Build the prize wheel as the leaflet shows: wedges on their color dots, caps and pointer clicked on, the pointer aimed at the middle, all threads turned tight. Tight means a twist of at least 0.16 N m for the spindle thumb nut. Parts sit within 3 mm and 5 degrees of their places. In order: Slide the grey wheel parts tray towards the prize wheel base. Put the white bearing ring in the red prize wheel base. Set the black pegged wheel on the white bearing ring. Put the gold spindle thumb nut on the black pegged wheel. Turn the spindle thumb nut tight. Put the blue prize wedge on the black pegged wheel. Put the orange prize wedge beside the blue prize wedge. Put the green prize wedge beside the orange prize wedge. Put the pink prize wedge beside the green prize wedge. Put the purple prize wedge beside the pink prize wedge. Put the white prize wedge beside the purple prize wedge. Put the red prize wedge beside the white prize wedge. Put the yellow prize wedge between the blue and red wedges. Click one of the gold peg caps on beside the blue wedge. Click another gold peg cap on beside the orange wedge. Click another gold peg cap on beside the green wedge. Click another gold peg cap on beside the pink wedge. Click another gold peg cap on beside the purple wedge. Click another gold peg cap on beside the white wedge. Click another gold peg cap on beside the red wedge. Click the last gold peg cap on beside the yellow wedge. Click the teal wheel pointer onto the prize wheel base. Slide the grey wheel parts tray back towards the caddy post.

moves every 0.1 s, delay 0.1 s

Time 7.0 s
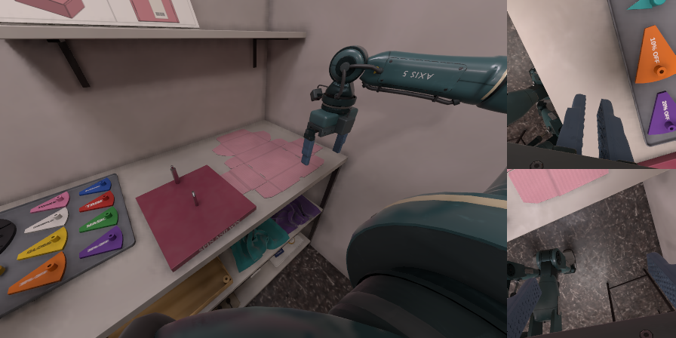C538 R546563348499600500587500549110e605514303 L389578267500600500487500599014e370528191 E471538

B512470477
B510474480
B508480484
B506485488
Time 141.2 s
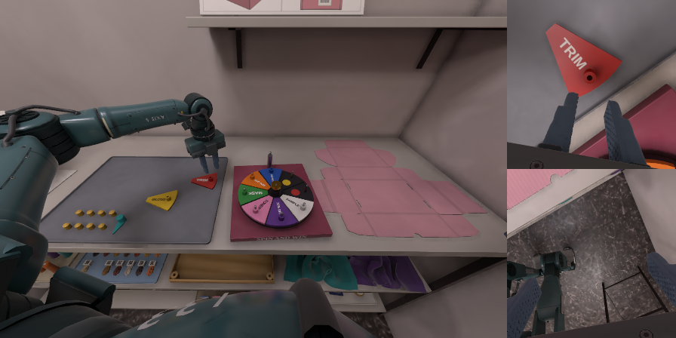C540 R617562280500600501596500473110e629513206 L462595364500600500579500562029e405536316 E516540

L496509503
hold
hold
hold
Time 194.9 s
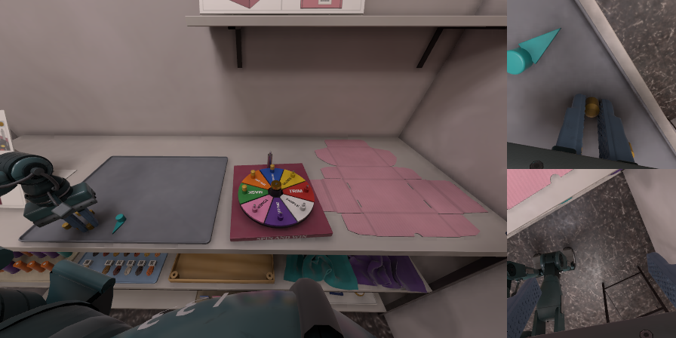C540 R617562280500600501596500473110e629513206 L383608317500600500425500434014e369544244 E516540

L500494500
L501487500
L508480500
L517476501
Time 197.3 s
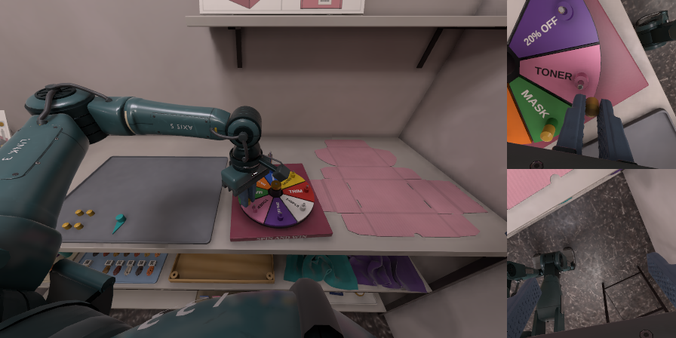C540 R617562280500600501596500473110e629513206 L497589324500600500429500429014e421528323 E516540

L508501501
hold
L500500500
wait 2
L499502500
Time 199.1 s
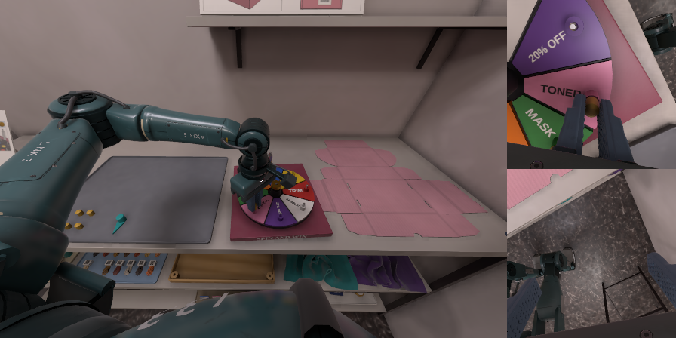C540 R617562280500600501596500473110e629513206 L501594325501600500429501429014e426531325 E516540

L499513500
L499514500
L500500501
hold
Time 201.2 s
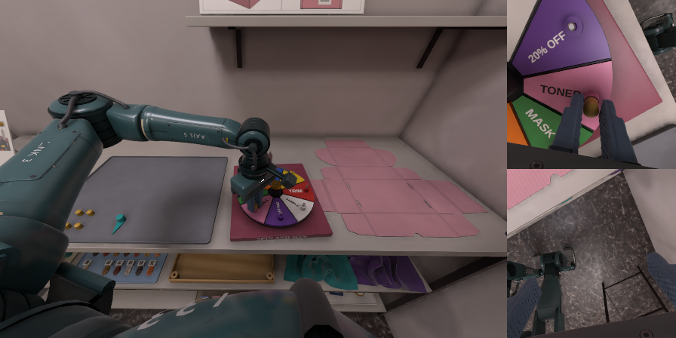C540 R617562280500600501596500473110e629513206 L501594324501600500429500429023e426531325 E516540

L500498500
L500494500
L497489500500501500500
L488485500500506500500
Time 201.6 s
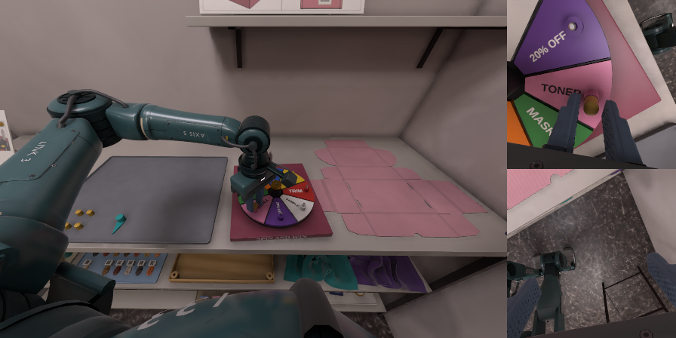C540 R617562280500600501596500473110e629513206 L501593324500600500429500430024e426531324 E516540

L477484501500512500500
L463487502500520500500
L452490502500526500500
L444493502500530501500
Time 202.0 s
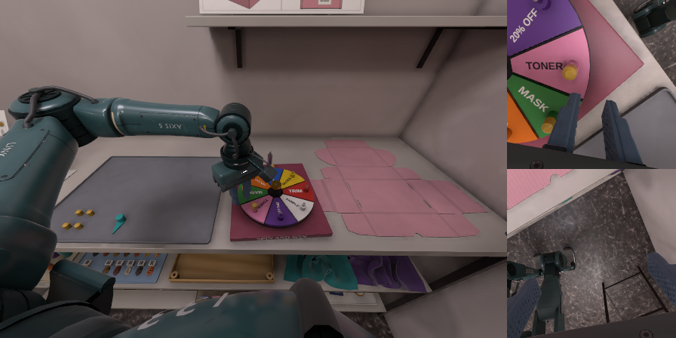C540 R617562280500600501596500473110e629513206 L489587325501600500416501446024e416529321 E516540

L439495502500533501500
L437496502500534501500
L437497503500535500500
L437499503500535500500
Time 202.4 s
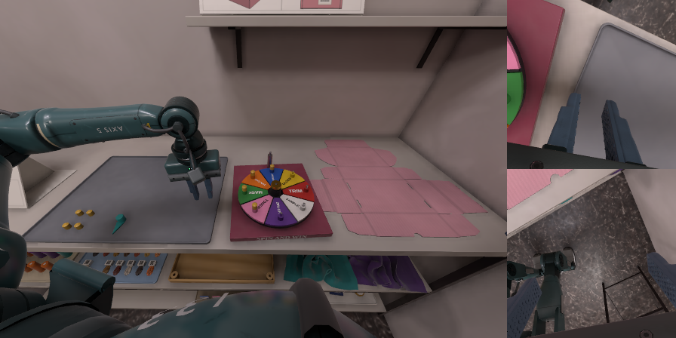C540 R617562280500600501596500473110e629513206 L463585326500600500400500491024e394531307 E516540

L437501502500535501500
L437501502500535501500
L437502503500535501500
L437503503500535500500
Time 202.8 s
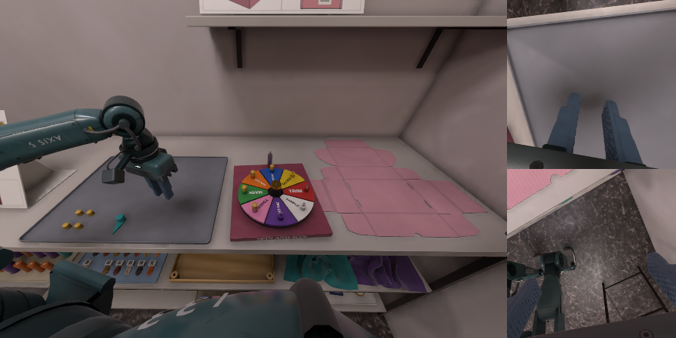C540 R617562280500600501596500473110e629513206 L437585327500600500408500540024e377536286 E516540

L437504503501535500500
L437506502501535501500e489509459
Re500502500 L437508502500535501500e493509466
L438509503500535501500e496507472
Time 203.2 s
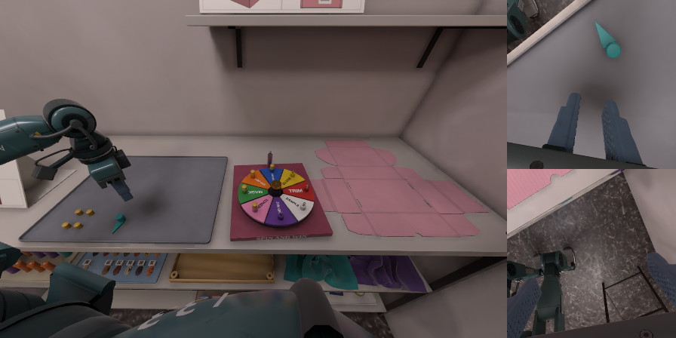C540 R617561280500600501596500473110e629512206 L410586328500600500438500579024e370538267 E516540

L440510503500534500500e497504476
L444513502500532501500e499504484
L451514502500528501500
L462514502501522501500
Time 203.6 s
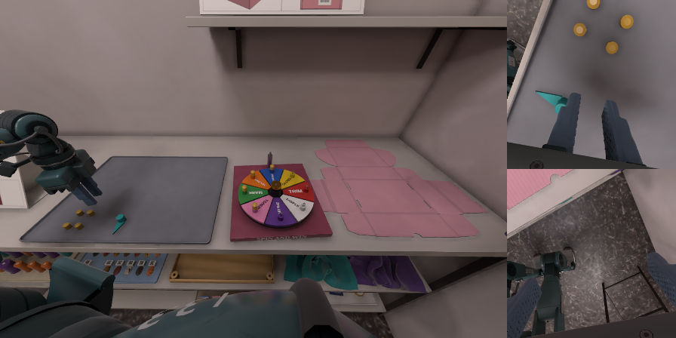C540 R617562280500600501596500473110e629514206 L386592328500600499480501598024e369542256 E516540

L471515501500517500500
L482513501500511500500
L491511501500505501500
L497506501501502501500
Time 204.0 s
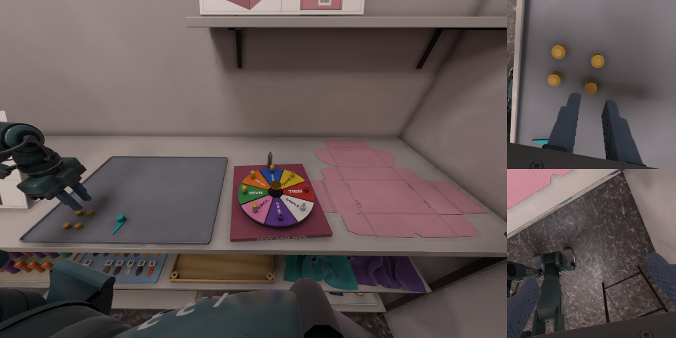C540 R617562280500600501596500473110e629513206 L375598329501600500501500600024e369542254 E516540

hold
L500500500500500500500
hold
L501502500
L501508499
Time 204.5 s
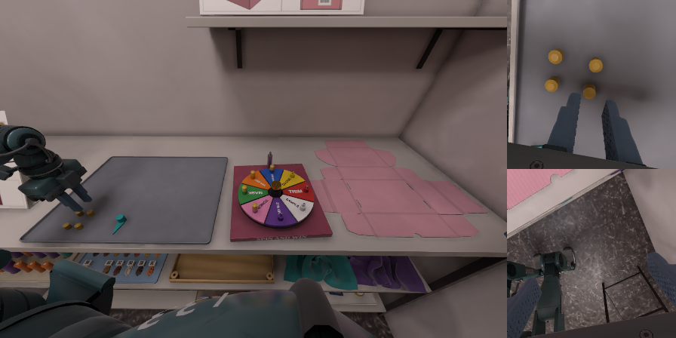C540 R617562280500600501596500473110e629513206 L374599329500600500502500600024e369542254 E516540

L500515498
L500518498
L500517499
L500515500
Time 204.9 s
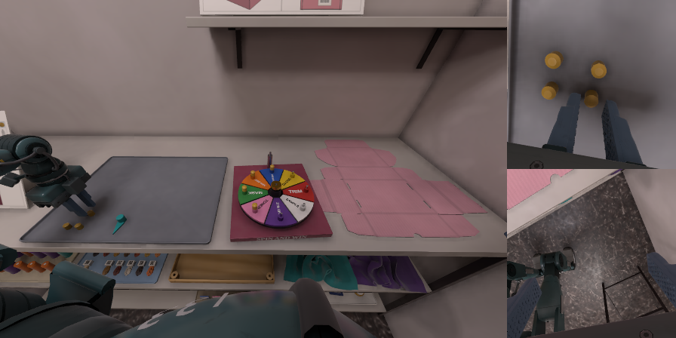C540 R617562280500600501596500473110e629513206 L375605328500600500502500600024e369542254 E516540

L500511500
L500506500
hold
hold
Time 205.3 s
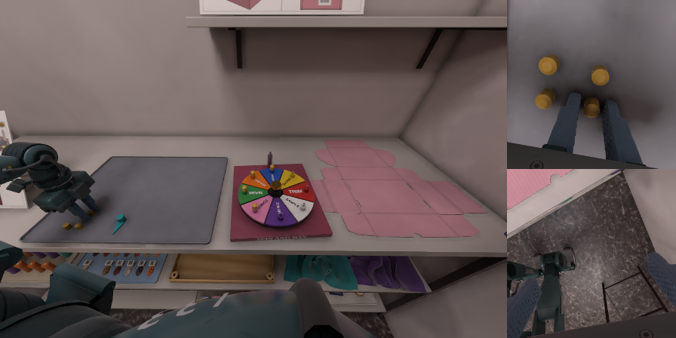C540 R617562280500600501596500473110e629513206 L374609328500600500502500600024e369542255 E516540

L500500500500500500476
hold
hold
hold
hold
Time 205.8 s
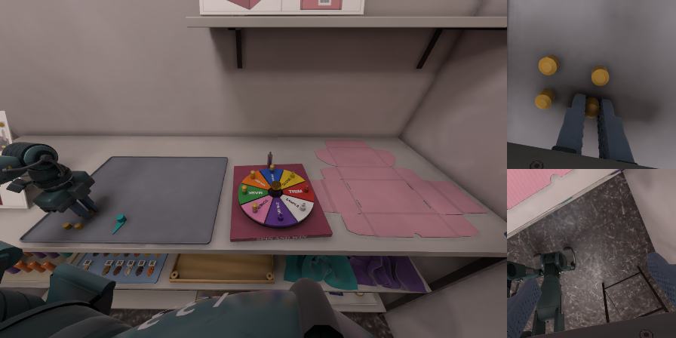C540 R617562280500600501596500473110e629513206 L374609328500600500502500600014e369542255 E516540

L500496500
L500489500e500504497
L505482500
L512476499
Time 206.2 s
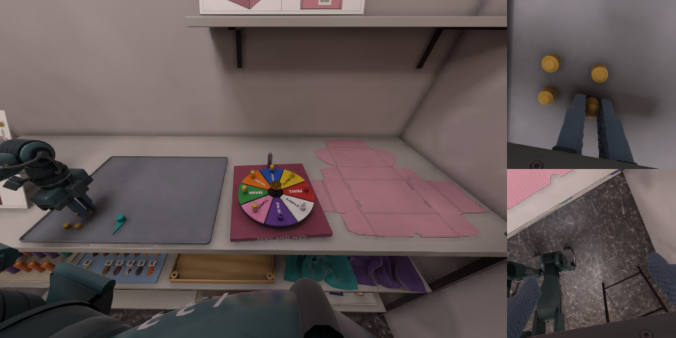C540 R617562280500600501596500473110e629513206 L375606328500600500502500600014e369542254 E516540

L524474498
L538477497
L551480496
L559483496
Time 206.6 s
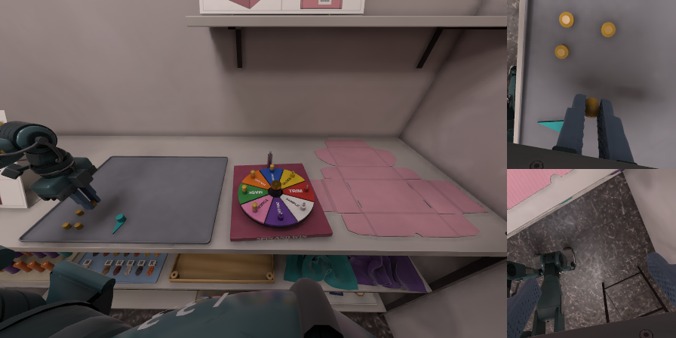C540 R617562280500600501596500473110e629513206 L387595327499600500502500600014e369542254 E516540

L563486496
L565488495
L565490495
L565491495
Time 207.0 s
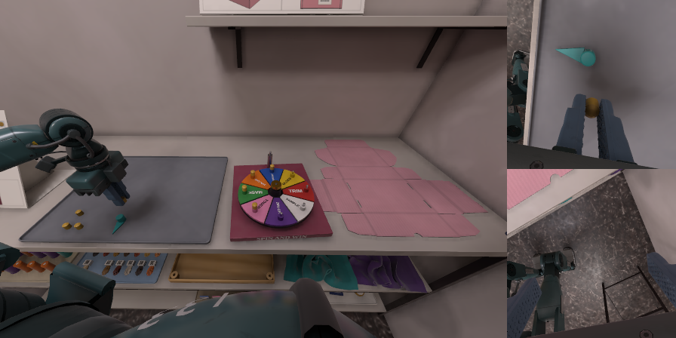C540 R617562280500600501596500473110e629513206 L413589326499600500502500600014e370540263 E516540

L565492495
L565494495
L565495495500500499500e526488552
L565496495e531484553
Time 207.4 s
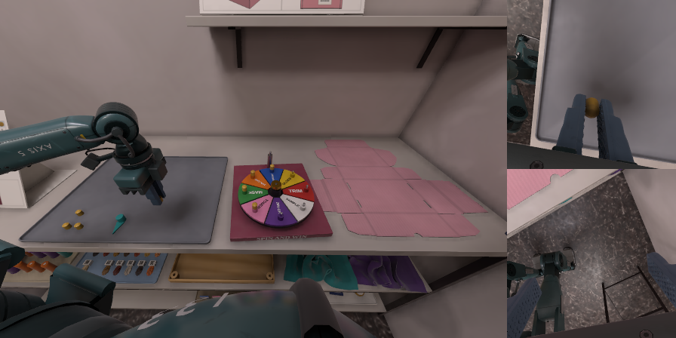C540 R617562280500600501596500473110e629513206 L441586324499600500503500600014e376537282 E516540

L564496496
L565497496
L566498496
L566500495
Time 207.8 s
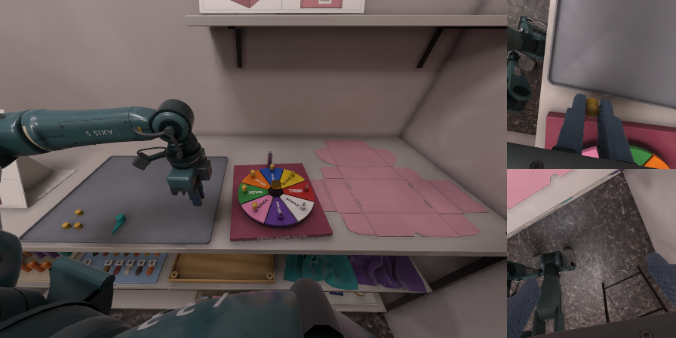C540 R617561280500600501596500473110e629513206 L468585322499600500503500600014e392531305 E516540

L566501495e560492538
L565502495e564493531
L562503496e560493523
L557504496
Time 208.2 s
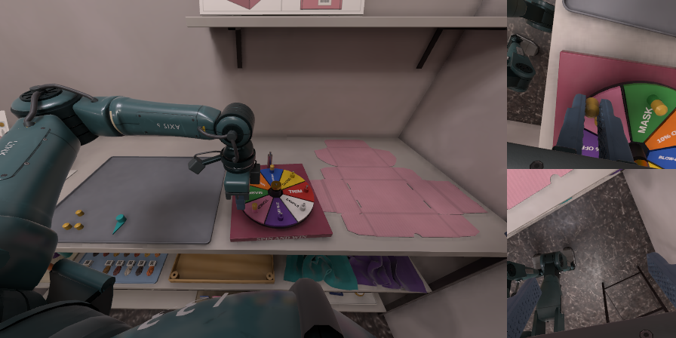C540 R617562280500600501596500473110e629513206 L495586319499600500503500600014e417528321 E516540

L548504497
L538506498
L527506499500500499500
L518507499
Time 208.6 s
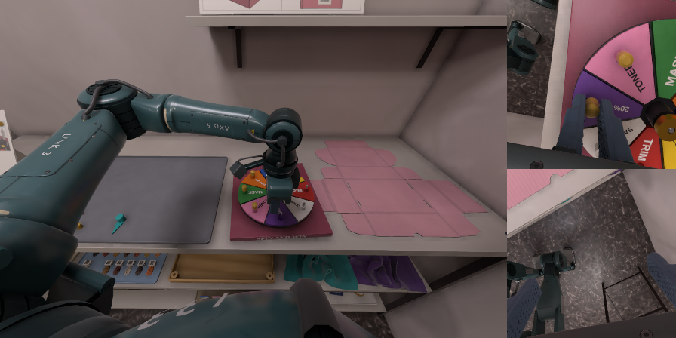C540 R617562280500600501596500473110e629513206 L514588318500600500502500600014e439527327 E516540

L510505500
hold
hold
hold
